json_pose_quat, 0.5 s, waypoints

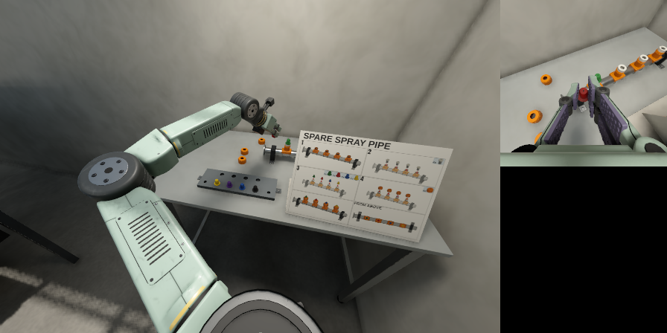R 893 6 187, 66 -40 -64, -53 -85 0, 15. Base. Camera 240 13 533, 75 11 -65, 15 -99 0
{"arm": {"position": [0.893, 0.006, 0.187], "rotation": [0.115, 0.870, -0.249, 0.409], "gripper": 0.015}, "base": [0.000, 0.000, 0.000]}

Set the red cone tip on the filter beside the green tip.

{"arm": {"position": [0.930, -0.159, 0.191], "rotation": [0.188, 0.811, -0.401, 0.382], "gripper": 0.011}}
